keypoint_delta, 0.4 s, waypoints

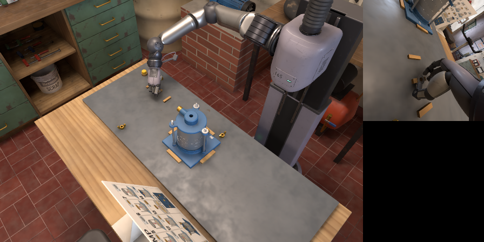R -129 874 863, 0 100 0, -13 0 -99, 14, tips 14 21 91, 14 58 92, 5 36 63, -9 34 55. Base. Camera 1755, -2 78 62, 100 3 0

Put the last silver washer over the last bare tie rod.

R500500500499500492501500508t501504500i501492500m500500500r500501499 B500500500
